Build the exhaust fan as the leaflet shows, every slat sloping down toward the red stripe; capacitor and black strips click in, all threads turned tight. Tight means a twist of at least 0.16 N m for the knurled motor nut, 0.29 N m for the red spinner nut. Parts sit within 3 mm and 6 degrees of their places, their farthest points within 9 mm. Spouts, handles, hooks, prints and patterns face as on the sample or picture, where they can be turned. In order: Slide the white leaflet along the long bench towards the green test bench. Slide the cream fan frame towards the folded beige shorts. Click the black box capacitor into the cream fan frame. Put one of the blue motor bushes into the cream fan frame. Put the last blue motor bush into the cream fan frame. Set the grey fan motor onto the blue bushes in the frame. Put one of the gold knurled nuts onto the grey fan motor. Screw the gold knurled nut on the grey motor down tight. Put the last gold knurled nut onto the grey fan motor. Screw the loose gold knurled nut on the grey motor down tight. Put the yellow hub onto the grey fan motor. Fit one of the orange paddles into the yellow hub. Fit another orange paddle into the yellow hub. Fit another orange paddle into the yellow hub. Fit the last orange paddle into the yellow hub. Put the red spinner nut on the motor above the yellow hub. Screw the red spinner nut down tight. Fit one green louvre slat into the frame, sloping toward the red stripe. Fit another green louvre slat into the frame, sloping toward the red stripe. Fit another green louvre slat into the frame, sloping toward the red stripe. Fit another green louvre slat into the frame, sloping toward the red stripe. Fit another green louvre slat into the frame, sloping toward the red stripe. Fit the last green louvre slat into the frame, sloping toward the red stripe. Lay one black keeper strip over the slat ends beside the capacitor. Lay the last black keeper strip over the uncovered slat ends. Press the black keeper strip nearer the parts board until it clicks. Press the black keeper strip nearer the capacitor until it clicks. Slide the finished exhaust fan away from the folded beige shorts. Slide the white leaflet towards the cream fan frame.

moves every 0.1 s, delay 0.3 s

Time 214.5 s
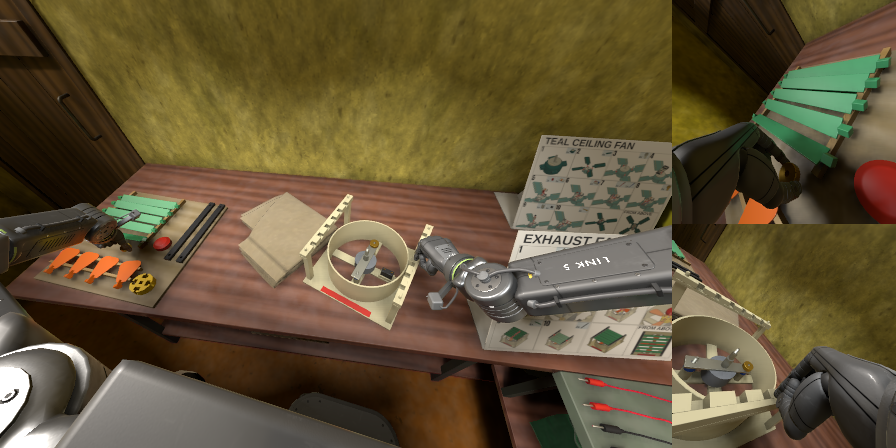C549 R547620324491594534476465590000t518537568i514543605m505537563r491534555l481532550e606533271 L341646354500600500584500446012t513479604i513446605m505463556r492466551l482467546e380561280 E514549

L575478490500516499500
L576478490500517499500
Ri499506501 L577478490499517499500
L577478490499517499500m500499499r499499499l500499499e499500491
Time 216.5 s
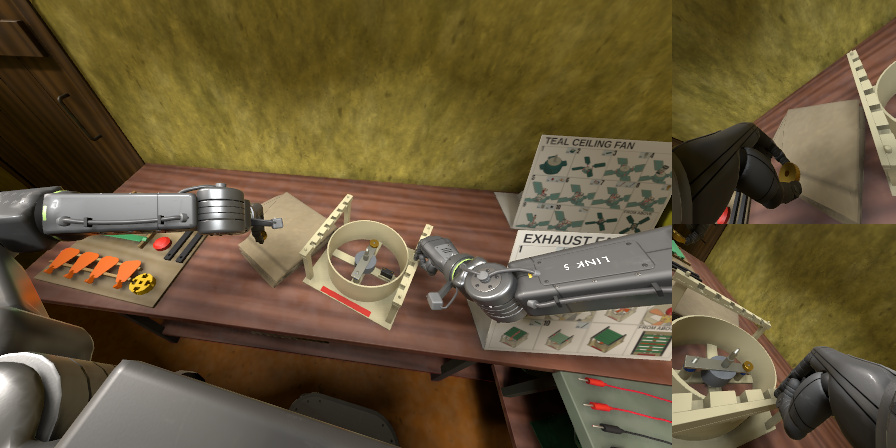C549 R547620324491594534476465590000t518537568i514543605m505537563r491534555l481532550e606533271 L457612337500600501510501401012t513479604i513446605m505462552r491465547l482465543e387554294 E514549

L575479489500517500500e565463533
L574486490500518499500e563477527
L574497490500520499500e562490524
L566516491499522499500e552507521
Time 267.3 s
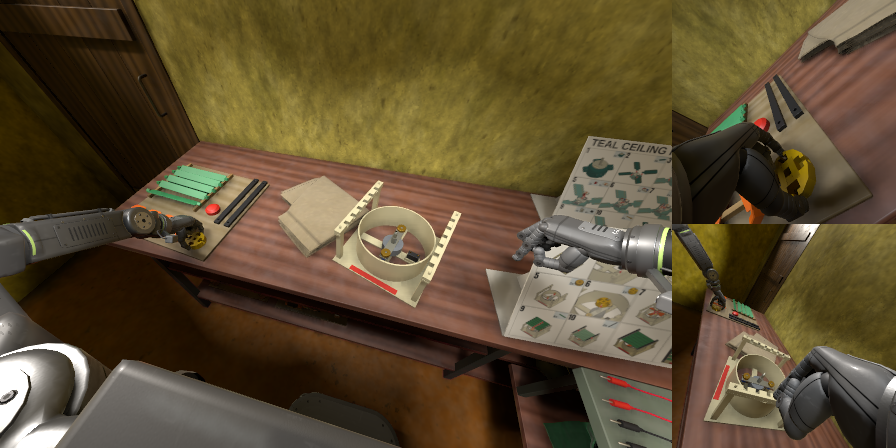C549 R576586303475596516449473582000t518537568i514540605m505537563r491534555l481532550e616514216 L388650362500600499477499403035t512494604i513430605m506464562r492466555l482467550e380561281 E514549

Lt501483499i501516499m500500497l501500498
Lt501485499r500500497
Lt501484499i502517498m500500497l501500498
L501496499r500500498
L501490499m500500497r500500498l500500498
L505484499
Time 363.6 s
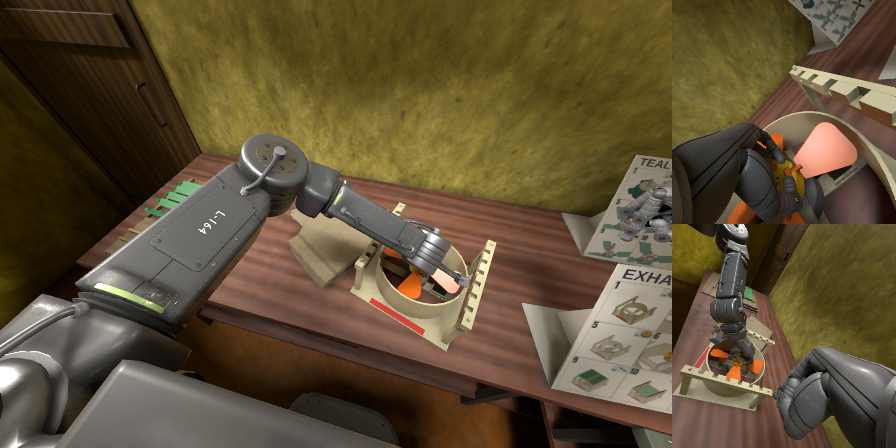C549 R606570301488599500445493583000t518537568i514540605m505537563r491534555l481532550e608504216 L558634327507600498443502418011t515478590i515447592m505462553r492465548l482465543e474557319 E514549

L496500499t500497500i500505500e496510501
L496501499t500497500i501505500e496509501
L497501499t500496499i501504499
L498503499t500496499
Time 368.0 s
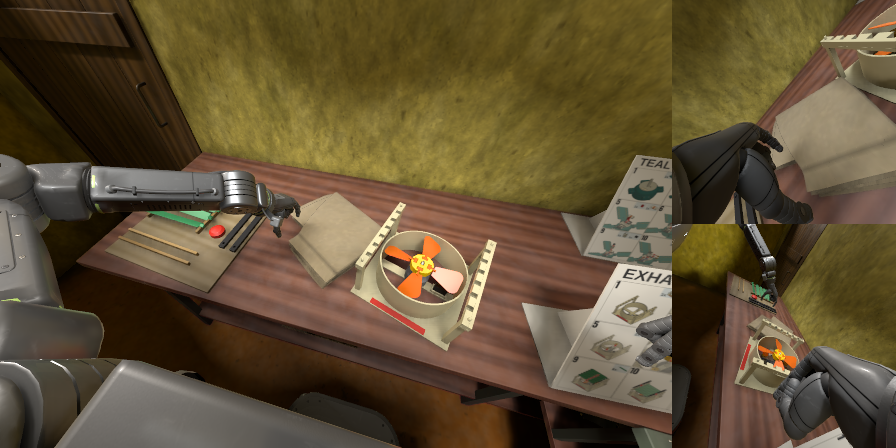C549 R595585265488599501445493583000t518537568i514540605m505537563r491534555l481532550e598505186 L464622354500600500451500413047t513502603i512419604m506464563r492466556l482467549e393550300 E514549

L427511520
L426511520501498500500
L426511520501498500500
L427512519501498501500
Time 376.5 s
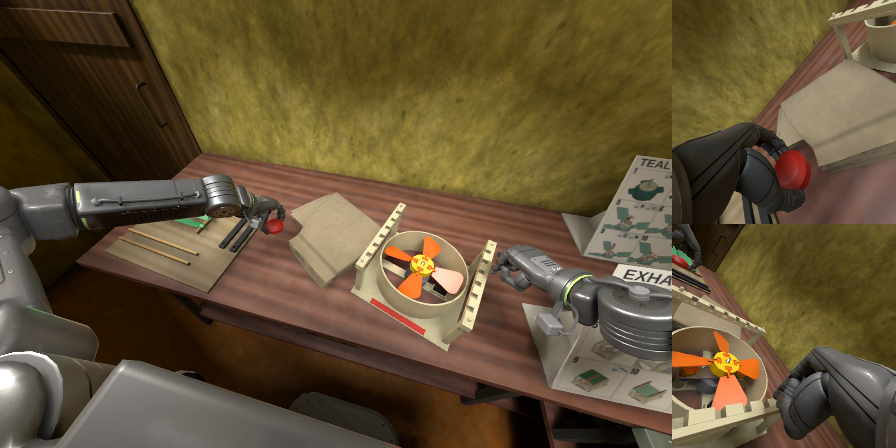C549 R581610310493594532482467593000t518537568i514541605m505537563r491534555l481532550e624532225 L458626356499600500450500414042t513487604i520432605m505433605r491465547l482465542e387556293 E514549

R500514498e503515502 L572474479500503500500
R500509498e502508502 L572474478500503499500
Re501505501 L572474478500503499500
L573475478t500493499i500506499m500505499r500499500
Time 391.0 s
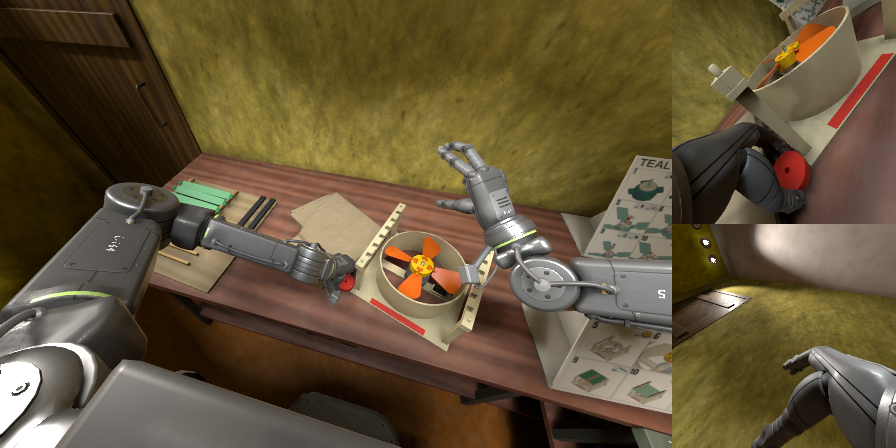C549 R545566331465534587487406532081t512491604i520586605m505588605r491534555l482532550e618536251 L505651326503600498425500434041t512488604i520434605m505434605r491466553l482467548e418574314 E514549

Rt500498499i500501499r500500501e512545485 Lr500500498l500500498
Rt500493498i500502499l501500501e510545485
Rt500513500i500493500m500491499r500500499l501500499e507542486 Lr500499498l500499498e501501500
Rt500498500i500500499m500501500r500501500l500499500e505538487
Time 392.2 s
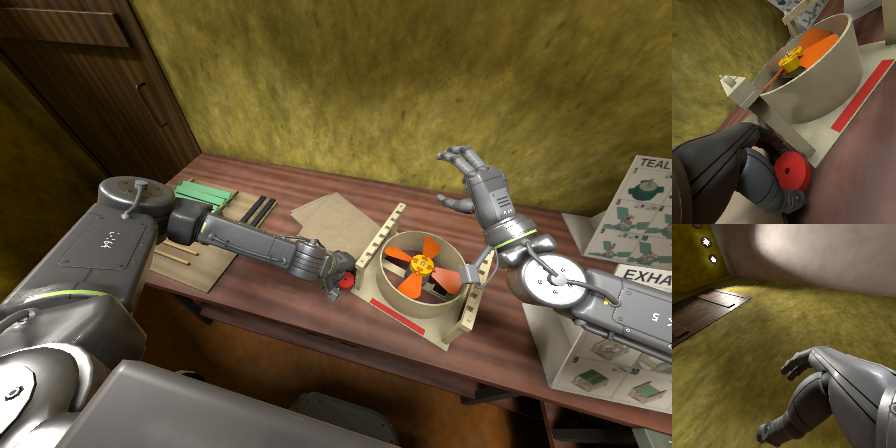C549 R545566331465535587487406532064t513501605i520577605m505578605r492534556l482533550e624567240 L505648326503600498425500434041t512488605i520434606m505435605r492465548l482465543e418571315 E514549

R489505503499496502500 L495485501495499496500
R484507505499493502500 L491478502491498491500
R481509506498492501500 L488473503486497487500
R480509507498491501500 L486470505482496483500
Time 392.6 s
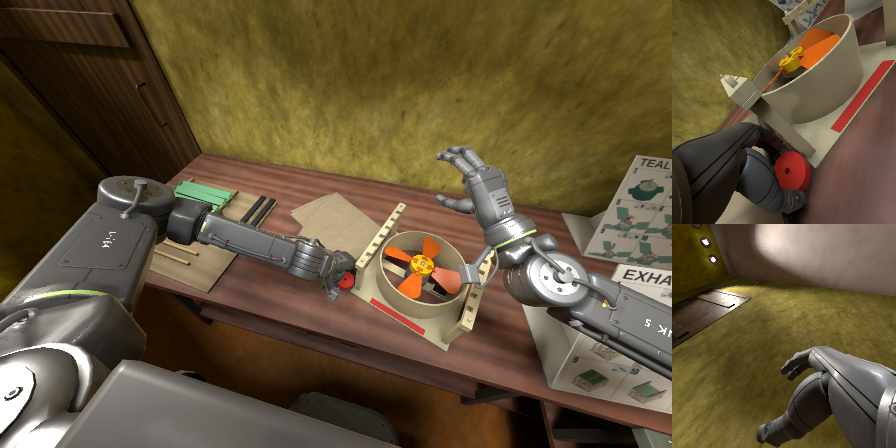C549 R545566331465535587487406532064t513501605i520578605m505578605r492534556l482533550e622577238 L505648326503600497425500433041t512488605i520434606m505435605r492464548l482465543e417571315 E514549

R479510506498491501500 L486469505480496482500
R480510506498491501500 L486469507480496480500
R480509506498492501500 L488470509481496480500
R483508506498492501500 L490473512483495482500e490474495
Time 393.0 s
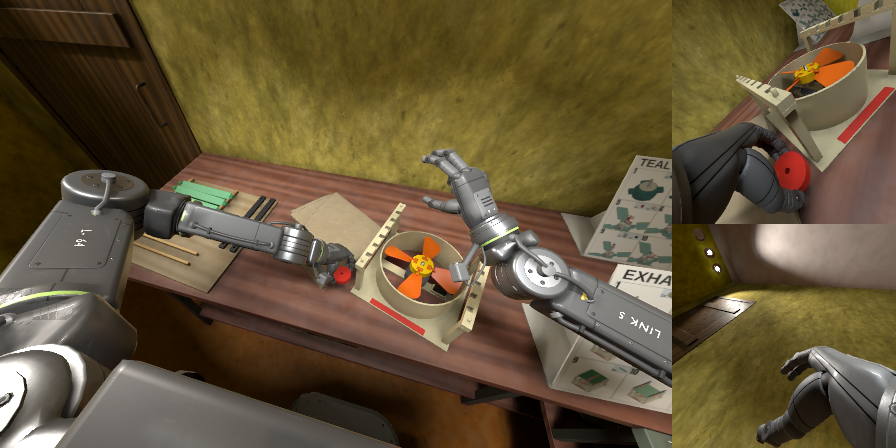C549 R540569333458536584486407533064t513501605i520578605m505578605r492534556l482533550e619581242 L502641326512598486427500432041t512488605i520434606m505435605r492464548l482465543e410565312 E514549

R485507505498493501500 L492476514485495484500e487494491
R485507504498493501500 L493478514486495484500e480523483
R484508505498493501500 L493478515485496482500
R482509506497492501500 L491476516483496480500
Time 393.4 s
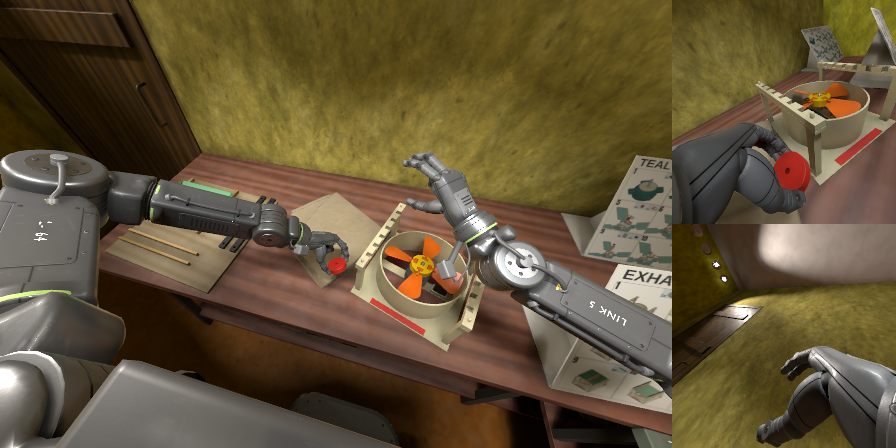C549 R533573335449537578484407534064t513501605i520578605m505578605r492534556l482533550e616585246 L498630328535586464430499429041t512488605i520434606m505435605r492464548l482465543e404555309 E514549

R481509507497492501500 L491475519482496479500
R480510507497491501500 L492474521482496478500
R481510507498491501500 L493474521482495477500e499534489
R481510507498491501500 L493475521483495477500e502535490
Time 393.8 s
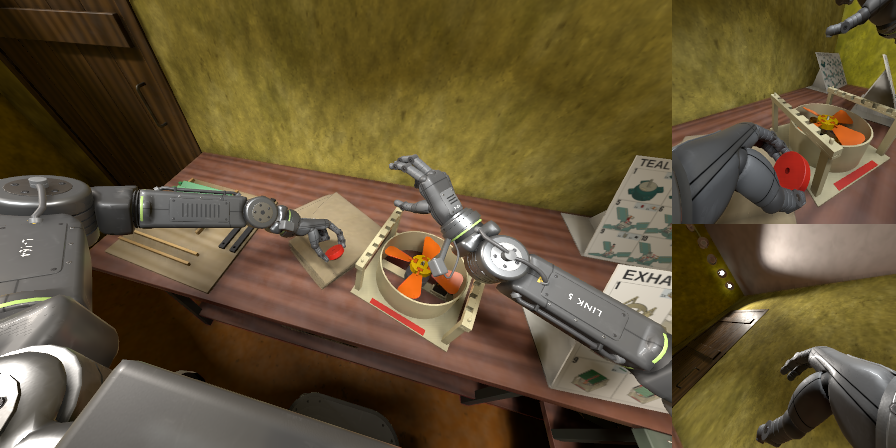C549 R528576337442538572482408534064t513501605i520578605m505578605r492534556l482533550e613589249 L497623333552571453434499425041t512488605i520434606m505435605r492464548l482465543e398564304 E514549

R481509507498492501500 L493476521483495477500e505536491
R481509507497492501500 L494476521483496477500e509536492
R484508507498493501500 L494476520483496477500e512536493
R486507506498493501500 L495477520483496477500e515535494
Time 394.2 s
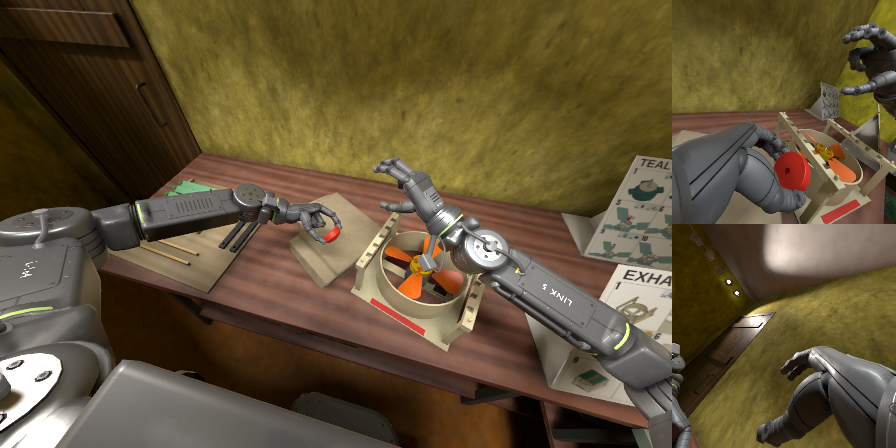C549 R521579340435540565479409535064t513501605i520578605m505578605r492534556l482533550e608594253 L495614340569546444437500422041t512488605i520434606m505435605r492464548l482465543e396574299 E514549

R488506505498494500500 L496477519483495477500e517535494
R488505505498494500500 L497478518484495477500e519535493
R489505506498495500500 L499479515484495476500e522537492
R489506506499495501500 L502480511485495476500e524538490
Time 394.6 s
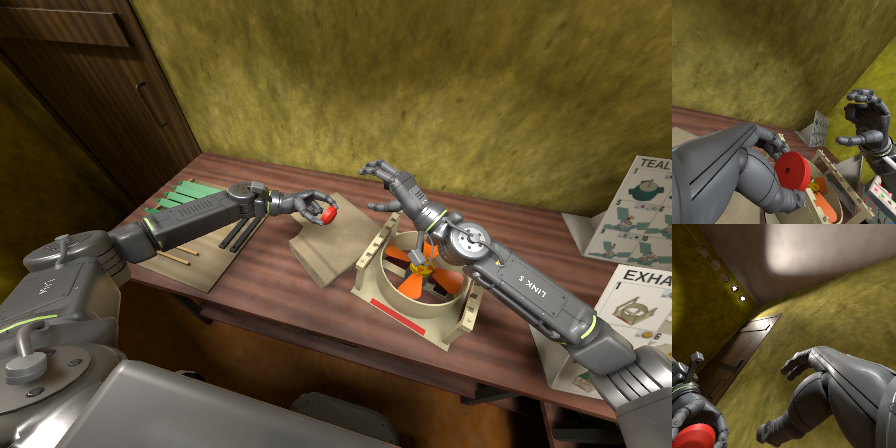C549 R516582342430541559477409536064t513501605i520578605m505578605r492534556l482533550e603598257 L493606347579520442441500420041t512488605i520434606m505435605r492464548l482465543e399585297 E514549

R489506506499495501500 L508482504485496477500e526539487
R490505505499495501500 L512485498487496479500e526538484
R490505505498495500500 L514489494489497482500e523532485
R492504504499496500500 L512493493492497487500e518524488
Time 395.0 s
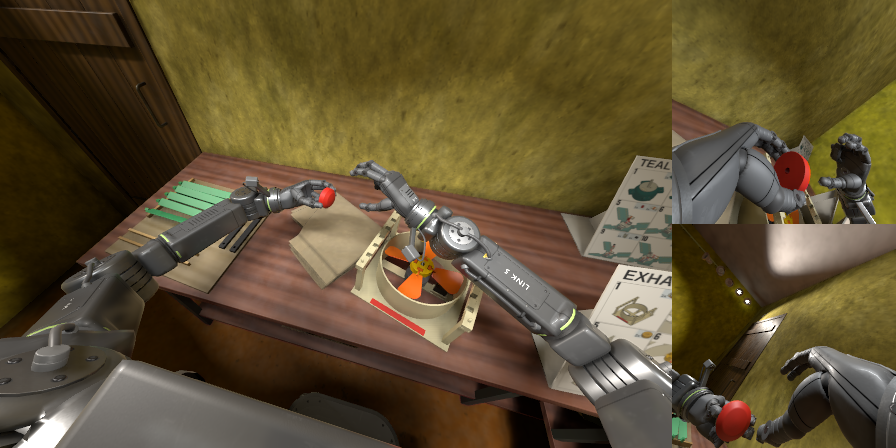C549 R512584344426542553475410536064t513501605i520578605m505578605r492534556l482533550e598601259 L493598353583489445445500417041t512488605i520434606m505435605r492464548l482465543e405597294 E514549

R495502503499497500500 L508496495e512514493
hold
hold
hold
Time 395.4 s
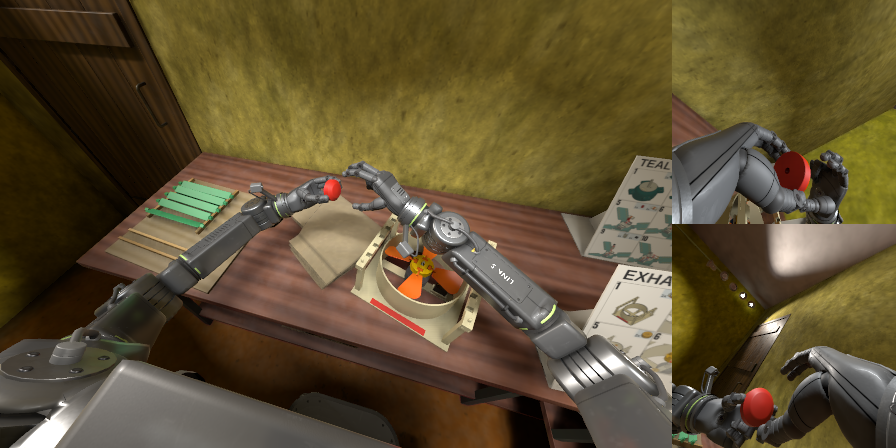C549 R508586346423542548474411536064t513501605i520578605m505578605r492534556l482533550e594603262 L496593353579463452448500414041t512488605i520434606m505435605r492464548l482465543e412607289 E514549

hold
Lt503481496r500499499
hold
R500499498
hold
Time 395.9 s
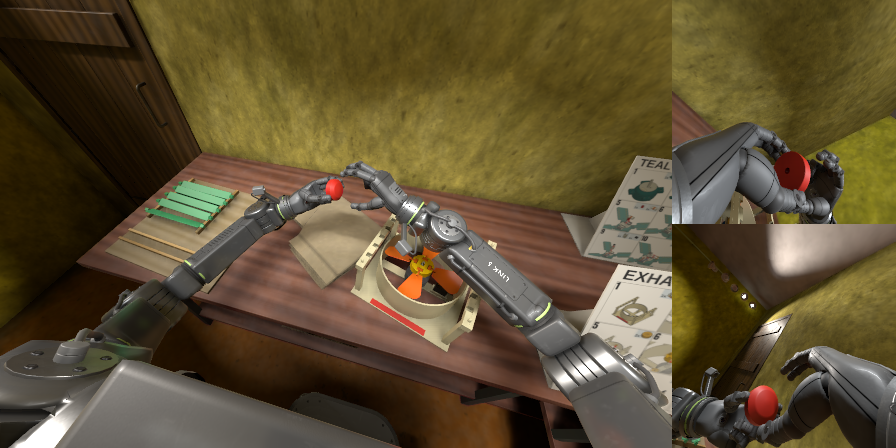C549 R507587347422542546473411536064t513501605i520578605m505578605r492534556l482533550e593603262 L497592353578458454449500414041t512488605i520434606m505435605r492464548l482465543e414609288 E514549

hold
hold
Lt501481497
hold
R501499499 L501499498
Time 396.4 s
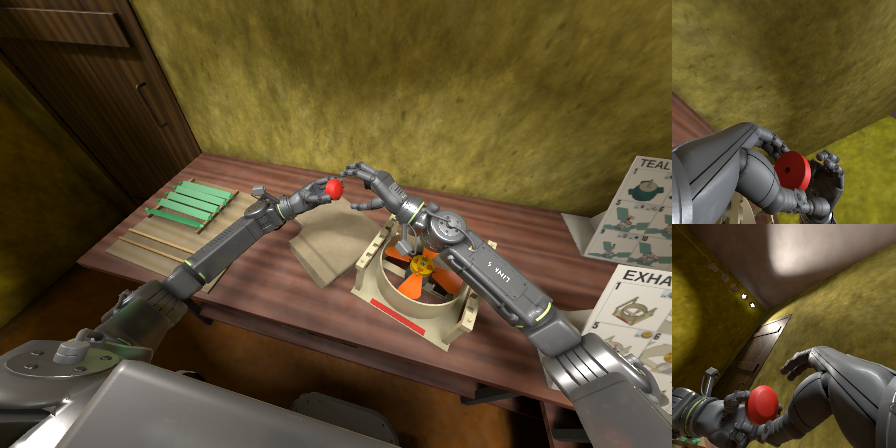C549 R507587347422542546473411536064t513501605i520578605m505578605r492534556l482533550e593603262 L497592353578458454449500414041t513488604i520434606m505435605r492464547l482465543e414609288 E514549

hold
hold
R501500499
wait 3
R495502502501500501500i500498501m500499500
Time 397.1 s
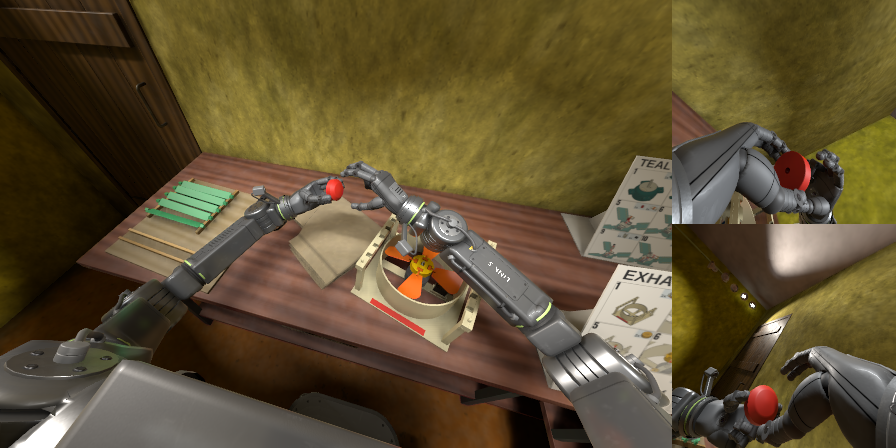C549 R507587347422542546473411536064t513501605i520578605m505578605r492534556l482533550e593603262 L497592352578458454449500414041t513488604i520434606m505435605r492464547l482465543e414609288 E514549

R489505505502501502500t500505500i500495501m500497500r500500499l500500499 Lt500481496
R484508508503501502500t500501500i500498500m500498500l500500499
R482508508502501502500t500503500i500498500m500498500e470519503
R484508508502501502500t500499500i500502500m501500500l500500501e473515503
R487506506m501500500r500500501l500500501e478510504
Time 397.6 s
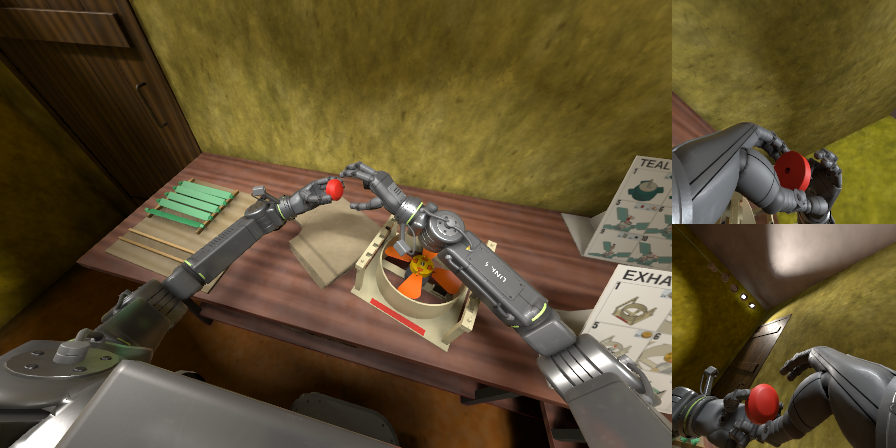C549 R506587348422541547474410536061t513502605i520575606m505577605r492534556l482533550e591605262 L497592352578458454449500414041t513488604i520434606m505435605r492464547l482465543e414609288 E514549

R491504504i500501500m500501500e487505503
Rt500502500i500498500m499497500e493502502
Rt500504500i500496500m499495500
Ri500496500m500495500
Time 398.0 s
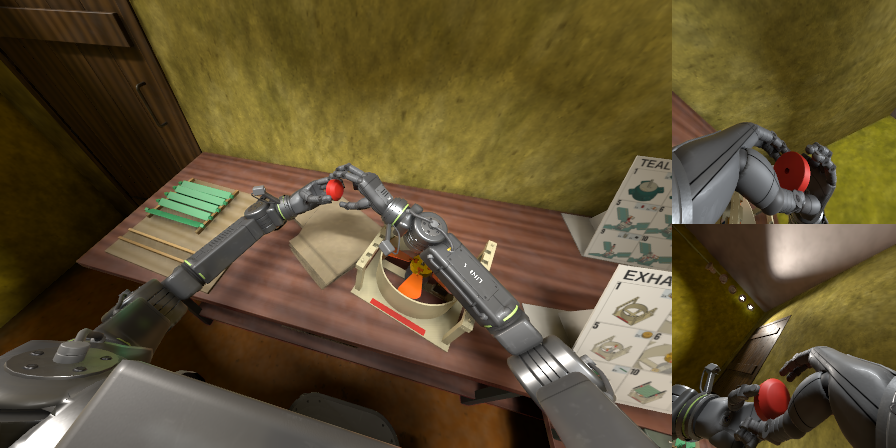C549 R501590351421539548476409534059t513503605i520575606m506575605r492534555l482533550e582610263 L497592352578458454449500414041t512488604i520434606m505435605r492464547l482465543e414609288 E514549

Rt500504500i500496500m500495500
Rt500503500i500496500m500495500
Rt500504500i500496500m500495500
Ri500496500m500495500 Lt503481497m500509497
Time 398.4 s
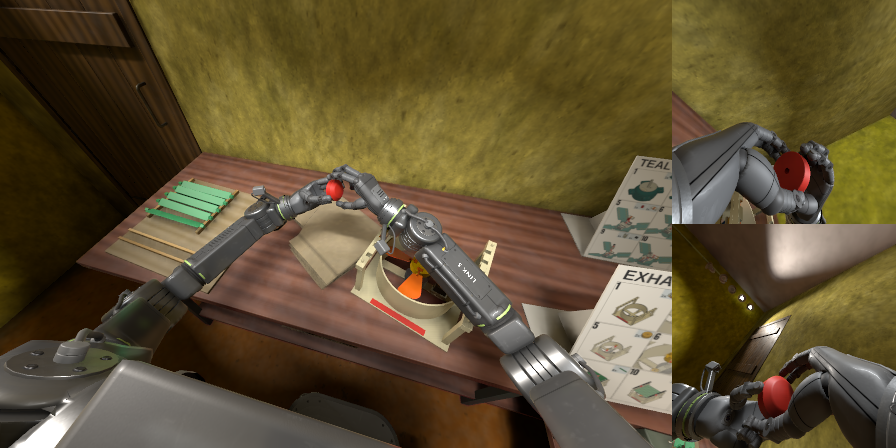C549 R499591351421538548476409534053t513506605i520572606m505571605r492534556l482533550e581611264 L497592352578458454449500414041t512488604i520434606m505435605r492464547l482465543e414609288 E514549

R501499499500501500500t500499500i500495500m500495500
Ri500495500m500501500
Rt500502500i500499500m500499500
Rt500509499i500497499m500496499r500500498l501500499
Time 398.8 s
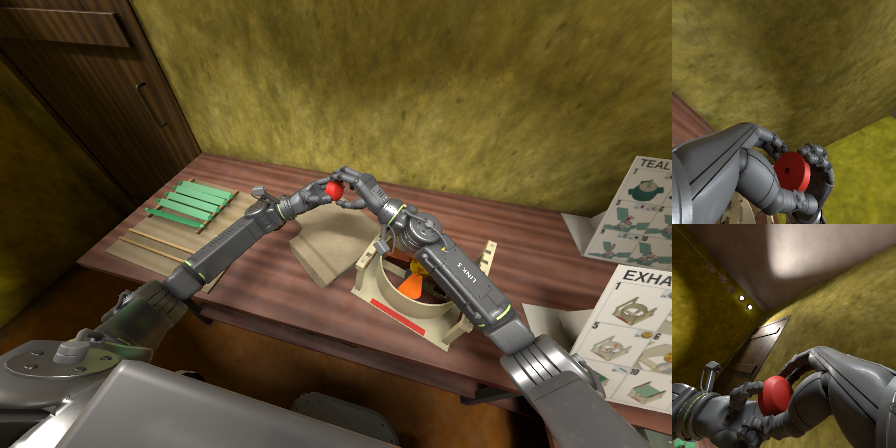C549 R499591351421538548476409534046t513509605i520568606m505567605r492534556l482533550e581611264 L497592352578458454449500414041t512488604i520434606m505435605r492464547l482465543e414609288 E514549

Rt500515498i499494499m500493498l501500498
R500499498t501515498i499492499m500492498r500500497
Rt501515498i499490499m500491498l501500498
Rr500500498l501500498
Rm500491498r500500498l500500498 Lt501490499i500505499m500504499
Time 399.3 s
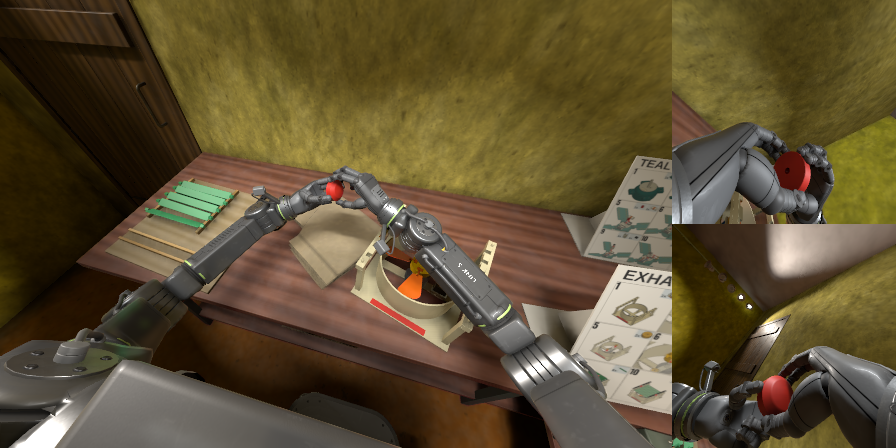C549 R499591352422538549477409534042t513511604i520566605m505565605r492534554l482533549e581610264 L497592352578458454449500414041t513489604i520434606m505435605r492464547l482465543e414609288 E514549

Rr500500498l500500498 Lt500499500i500499500m500500501
Lt500501500m500499500e505504500
Rt501516498r500500498l500500498 Lt500501500i500498500m500498500
Lt500501500i500498500m500498500e507506498
Lt500502500i500497500m500497500
Rr500501498l500501499 L498501500t501507500i500492500m500492500r500502502l500501503e508506498
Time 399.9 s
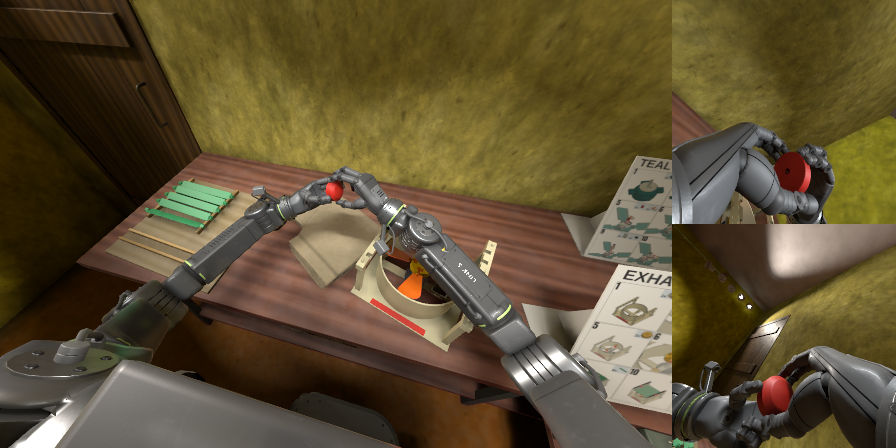C549 R499591351422538549477409534042t513510604i520565606m505564605r492534551l482533546e581610264 L497592352578458454449500414045t512491604i520433606m505434605r492464547l482465543e414609288 E514549

L492503503t501508500i500491500m500491500r500501503e509507498
L486507507501501501500t500506500r500502506l501501505e509506500
L481509510503501503500t500502500r500500504e508502503
Rr499501499l500501499 L484509510507502508500r500500502l500500502e507498508
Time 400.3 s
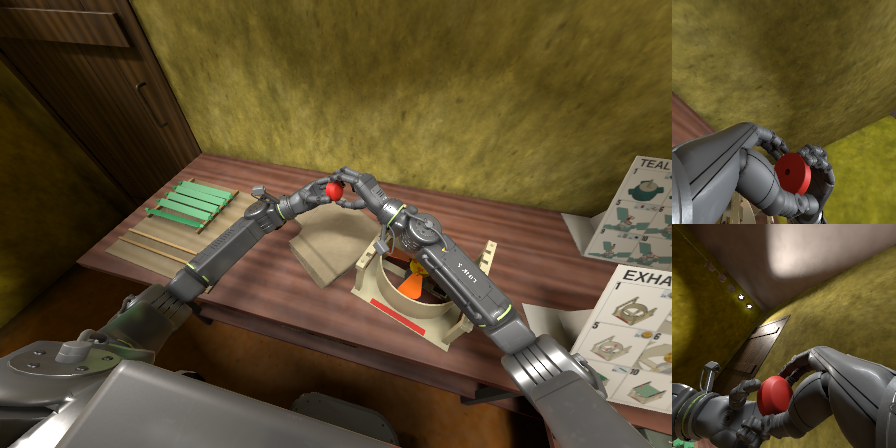C549 R499591351422538549477409534042t513510605i520565606m505564605r492534548l482534544e581610264 L497592353578458454449500414056t513495604i520427606m505428605r492465548l481466544e415611287 E514549

L493506507512504515500r500500502l500500501e502490514
L500503503513504517500l500501502
Re507492505
Re512487507 L501500499505501507500r500500501
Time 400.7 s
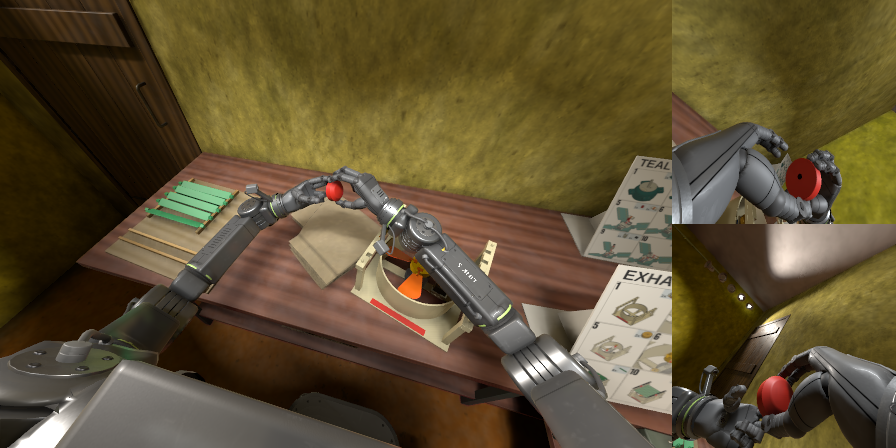C549 R499591351422538549477409534042t513510605i520565606m505564605r492535548l482534543e581610264 L492595356579462452448501414064t513499604i520422606m505423605r492465553l482466548e418612287 E514549

Re514484509 L501499498r500500501
Re512485508
Re511486507
hold
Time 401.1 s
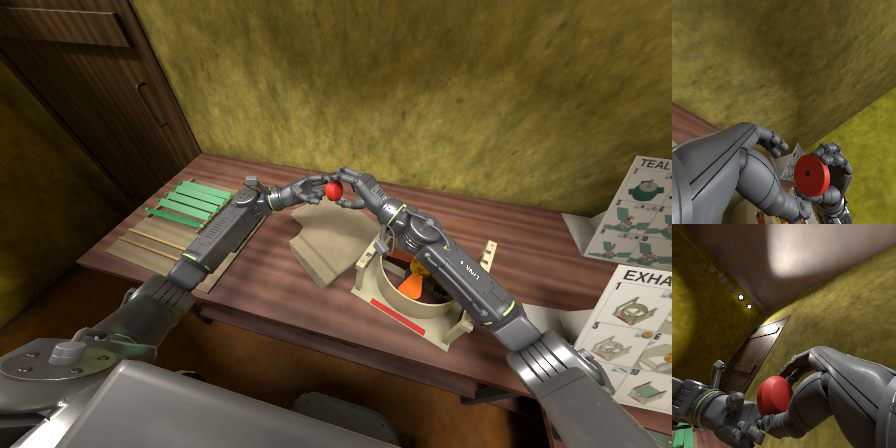C549 R499590351422538549477409534042t513510605i520565606m505564605r491535547l482535543e583609265 L492597356582479446445502416064t513499604i520422606m505423605r492466554l482467550e417609291 E514549

Re509487507
hold
Re509485508
R503498498500501499500 L502499498503501502500
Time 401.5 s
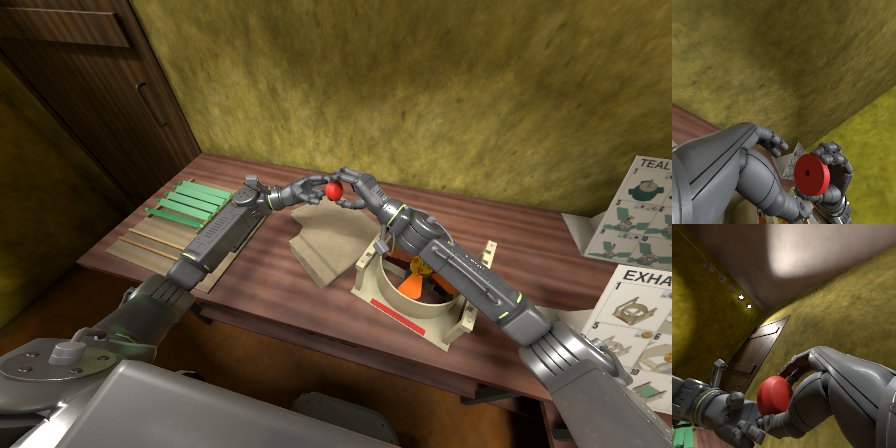C549 R499591351422538549477409534042t513510605i520565606m505564605r491535547l482535543e587604267 L492597356582480446445502416064t513499604i520422606m505423605r492466555l482467550e417609291 E514549

R509497494499504497500 L506498498509502509500
R518496489498509494500 L510497497516504516500
R528494482496514490500 L512496496521505521500
R537493478494519488500 L513496495523505522500
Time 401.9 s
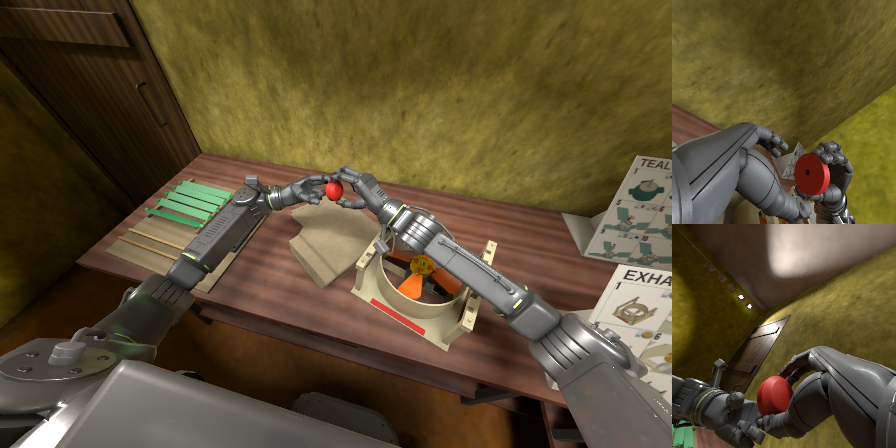C549 R499590351422539549476409534042t513510605i520565606m505564605r491535547l482535543e589601268 L492597356582481446445503417064t513499604i520422606m505423605r492466555l482467550e417609291 E514549

R543492474493521486500e518513464 L513496495525505522500
R545492473492522485500 L514497495525505521500
R546494474490520484500 L514497496526504520500
R546498476488516484500 L514497495527504519500
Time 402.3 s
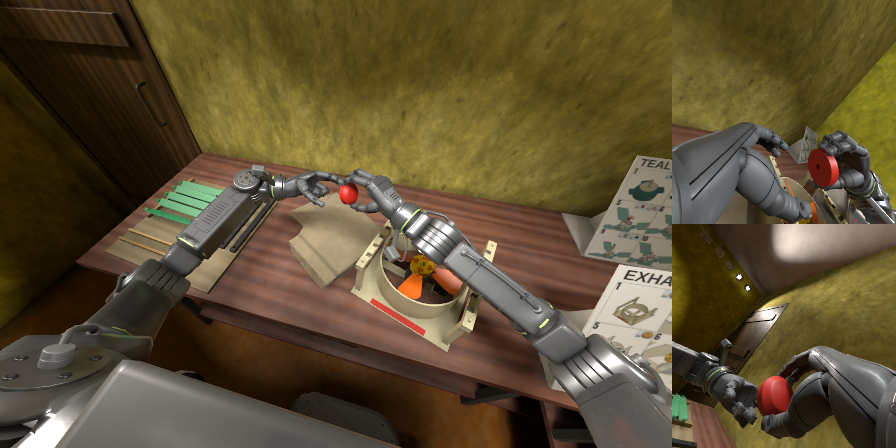C549 R507589347433547557473413541042t513510605i520565606m505564605r491535547l482535543e595603261 L496597355580508440440508420064t513499604i520422606m505423605r492466555l482467550e415603295 E514549

R546503478484511483500 L514497495528504518500
R545508481482504483500 L514498494528504517500
R541514484479497483500 L514498494528504516500
R537518488479491483500 L514498493529504515500e498485508
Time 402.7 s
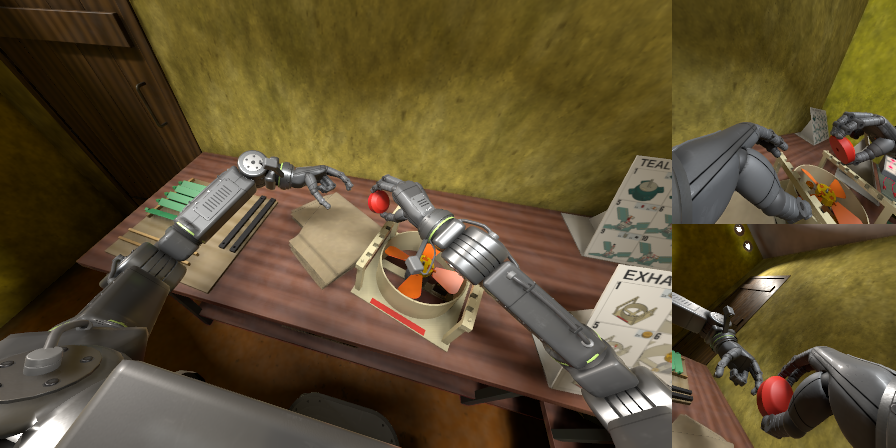C549 R524588339459566563469425558042t513510605i520565606m505564605r491535547l482535543e602603251 L500597354570547445433516428064t513499604i520422606m505423605r492466555l482467550e414597300 E514549

R533521491479487484500 L514498493530504514500
R529522493480484484500 L513498493530504512500
R525523495481482485500 L513499492530504511500
R522524496482481485500 L514500492531504510500
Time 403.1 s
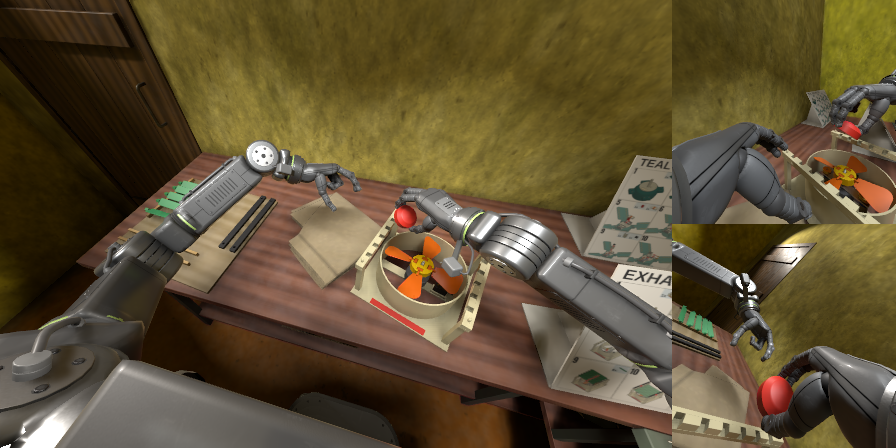C549 R538594333472585546455447571042t513510605i520565606m505564605r491535547l482535543e614588248 L504598353557573462426525438064t513499604i520422606m505423605r492466555l482467550e413593303 E514549

R521526496483480484500 L514500492531504509500
R519527495484480484500 L513500492530504507500
R517529495487482484500 L511500493526504505500
R513530495489485486500 L508500494520503504500
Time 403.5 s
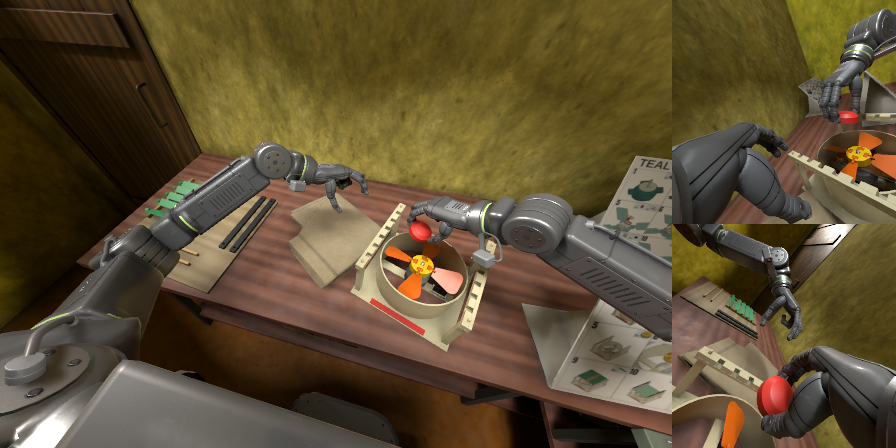C549 R547603331482596522434472569042t513510605i520565606m505564605r491535547l482535543e618576249 L508599352545589488419534452064t513499604i520422606m505423605r492466555l482467550e412590304 E514549

R510531496492489489500 L504500496512502502500
R506530498495493493500
R503530498498496496500
R501528498
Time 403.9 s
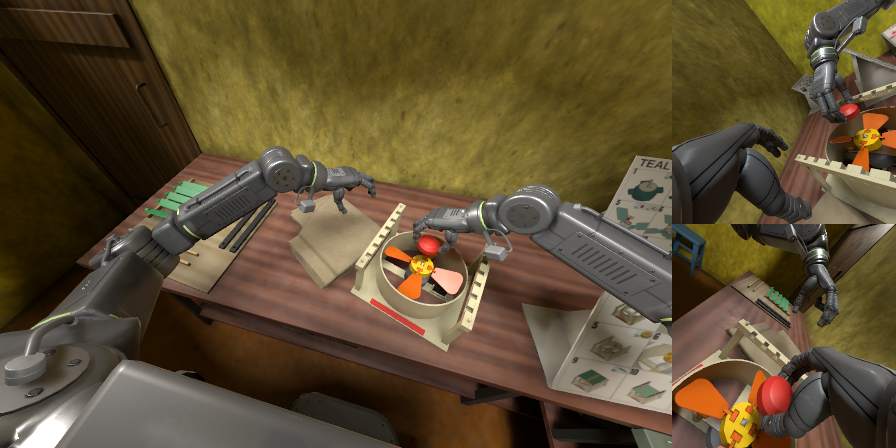C549 R553613329496600505418494558042t513510605i520565606m505564605r491535547l482535543e616575254 L512599351539591512415541466064t513499604i520422606m505423605r492466555l482467550e412590304 E514549

R500524499
R500519499
hold
hold
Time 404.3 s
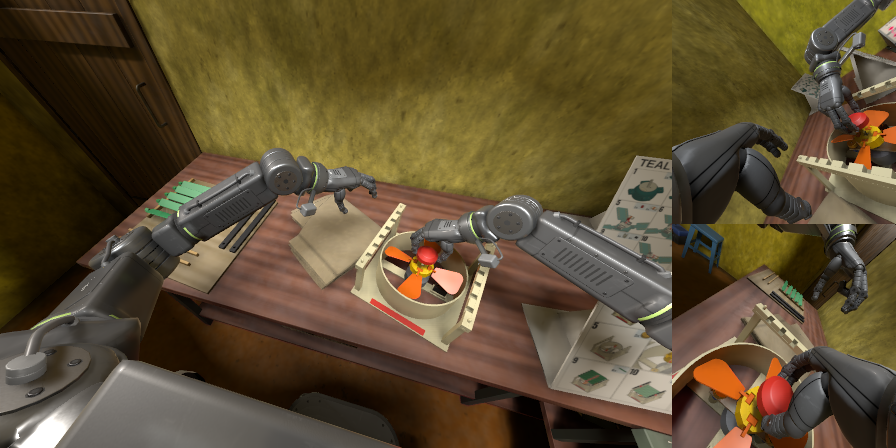C549 R554623329500600501415500553042t513510605i520565606m505564605r491535547l482535543e615577256 L512599351539591514415542468064t513499604i520422606m505423605r492466555l482467550e412590304 E514549

hold
hold
hold
hold
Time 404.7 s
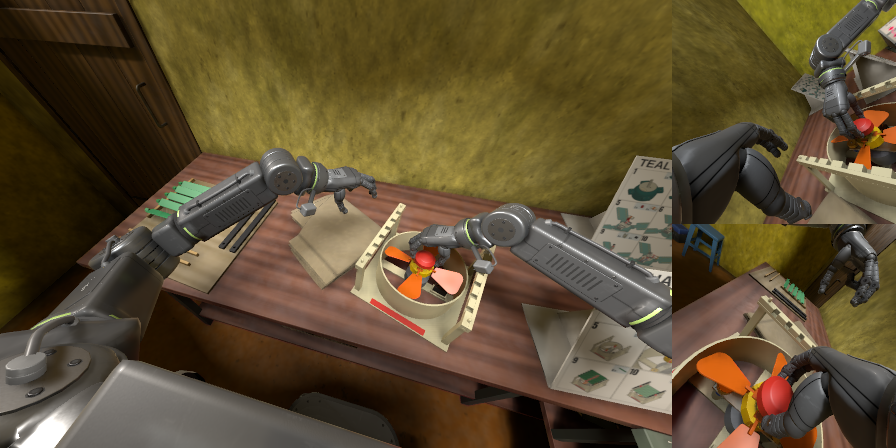C549 R554627329501600501415500553042t513510605i520565606m505564605r491535547l482535543e614580255 L512599351539591514415542467064t513499604i520422606m505423605r492466555l482467550e412590304 E514549

Lt502499500i500499500m501499500
Lt520489501i501489497m500493500r500500502
Lt541467493i501476491m500481500r499498521l501501507
Lt544446477i502468484m499464491r496469544l495487531
Lt522435464i501470480m499460483r494425532l486452534
Lt495444464i501483486m499471482r495421505l481433512
Lt483466478i500491491m499487490r498449485l489448493
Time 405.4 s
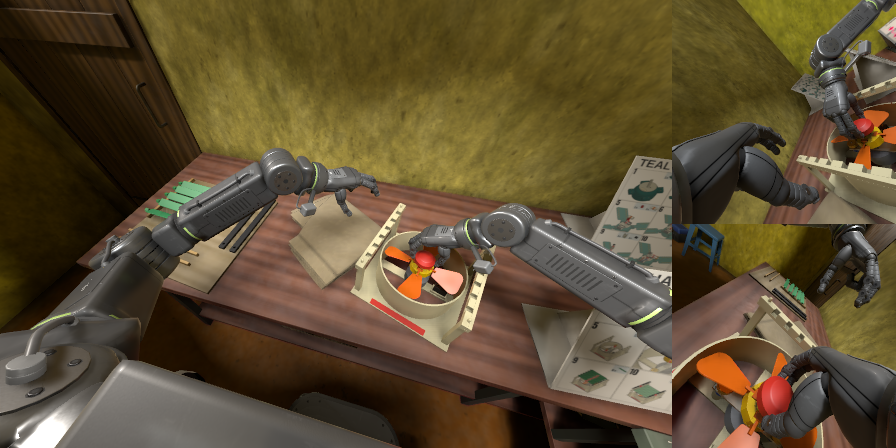C549 R554627329501600501416500554042t513510605i520565606m505564605r491535547l482535543e614580255 L512599351539591514415542467062t535488605i521410602m505414606r492467561l482468552e412590304 E514549

Lt490487492i500498499l496475487
Lt496501502i496514513m499511509r500500501l500493494
Lt496514509i492541525m499551518r501530514l501510507
Lt488526511i493564521m501581495r504569503l508545511
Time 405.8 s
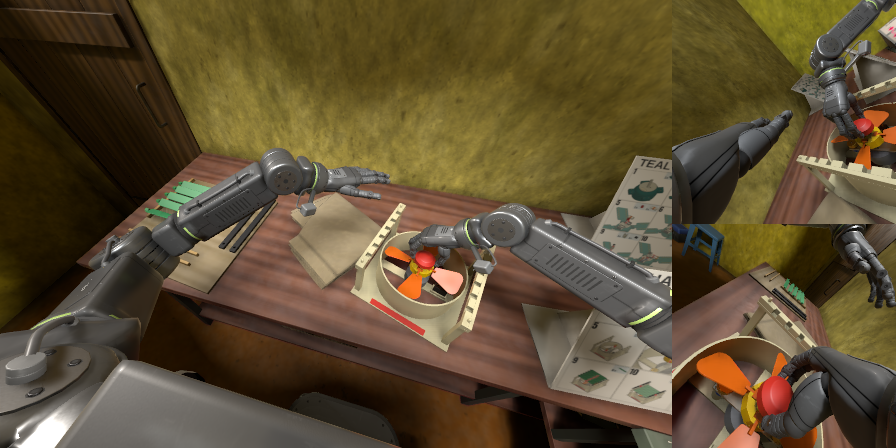C549 R554626329501600502416500554042t513510605i520565606m505564605r491535547l482535543e614580255 L512599351539591514415542467027t554417564i522382583m504374588r486387590l466406580e412590304 E514549

Lt479535505i497561508m502571466r505573472l514564489
Lt475533496i500535500m500536462r504546458l512550467
Lt482522494i500513498m500509477r502515470l510521469
Lt489513495i500503499m501502492l503503484
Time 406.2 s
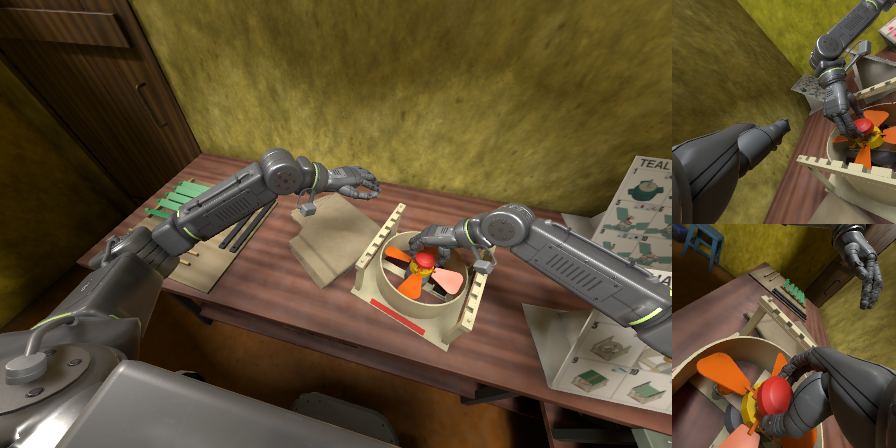C549 R554626329501600502416500554042t513510605i520565606m505564605r491535547l482535543e614580255 L512599351539591514415542467000t544427573i515419607m504427604r487420601l468417585e412590304 E514549

Lt495505497i500506498m501501496r500501494l501500494
R500500499 L503501498t497503499r500500496
R501502499499500500500 L509505496r500499497
R501503499 L519511493
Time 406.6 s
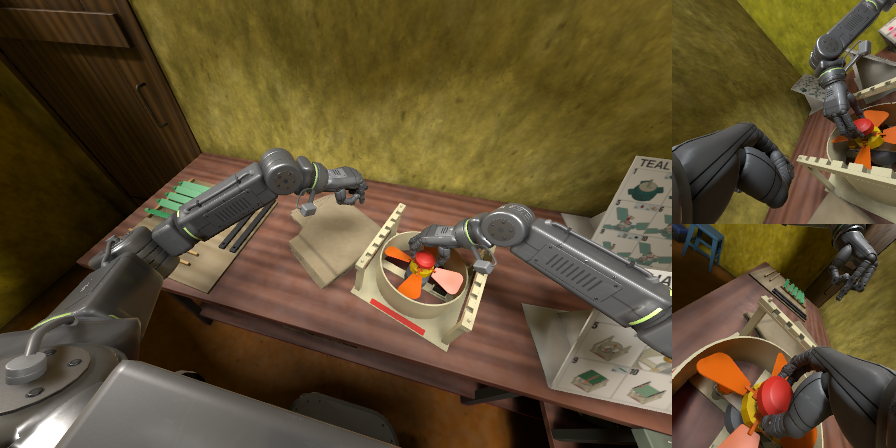C549 R554626329501600502416500554042t513510605i520565606m505564605r491535547l482535543e614580255 L512599351539591514415542467000t522459570i514454606m504463565r492466560l481468555e412590304 E514549

L531519490
L538524488501500500500
L538527488
L531527490
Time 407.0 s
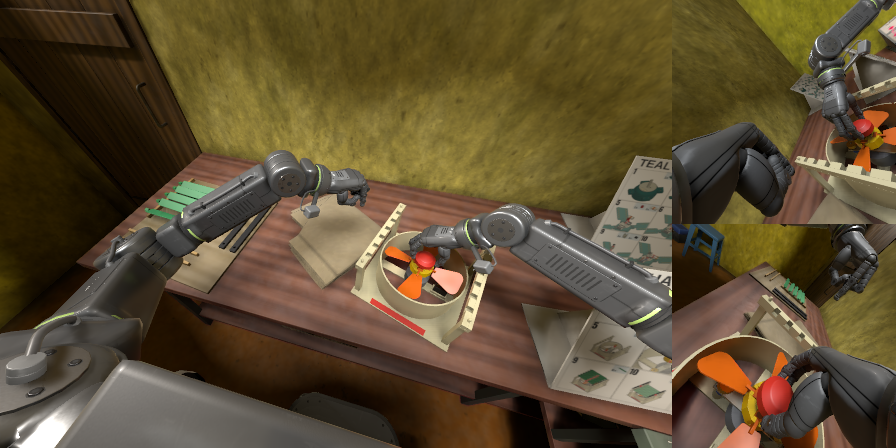C549 R555627329501600501416500554042t513510605i520565606m505564605r491535547l482535543e614580255 L514600350539591514415542467000t518463568i514460604m505464563r492466556l481467550e414592304 E514549

L520527493
L510526495
L504524497
L501520498
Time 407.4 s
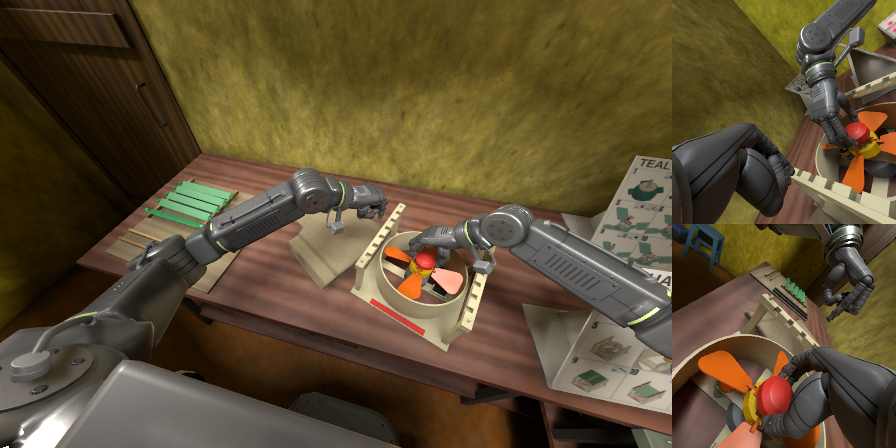C549 R554628329500600501416500554042t513510605i520565606m505564605r491535547l482535543e614580255 L526609347539591515415542468000t517463568i514460604m505464563r492466555l481467550e423598305 E514549

L499515499
L499509499
L499505499
Li500499500
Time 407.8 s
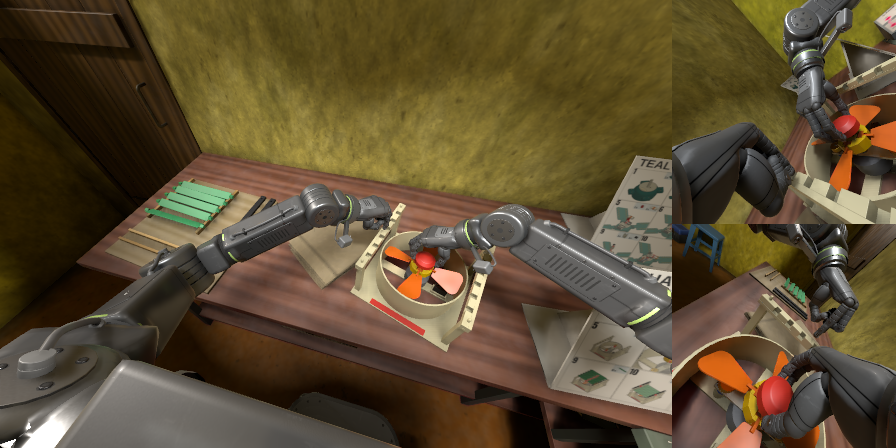C549 R555627329500600501416500554042t513510605i520565606m505564605r491535547l482535543e614580255 L529617346539591515415542468000t517463568i514460604m505464563r492466555l481467550e425601303 E514549

hold
Li500499501
Li500498501
Li500501500
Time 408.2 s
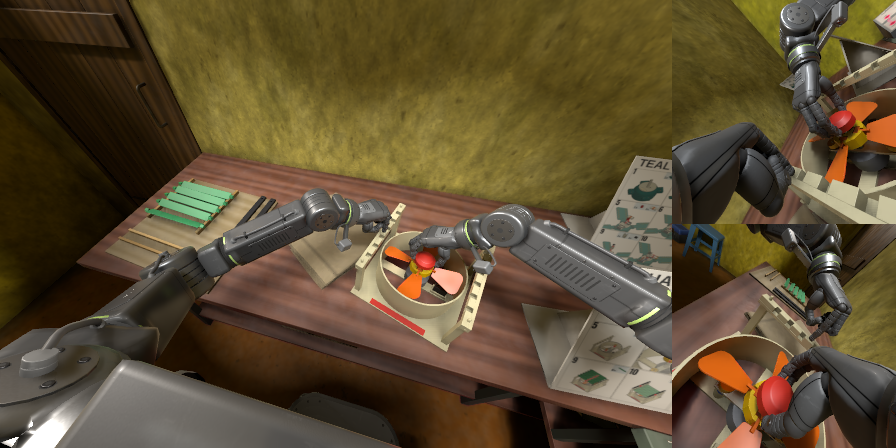C549 R555627329500600501416500554042t513510605i520565606m505564605r491535547l482535543e614580256 L529619346539591515415542468000t517463568i514459604m505464563r492466555l481467550e425602302 E514549

R500499500 L500504499i499500500
L500506499i500501500
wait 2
L500506500i500501499
hold
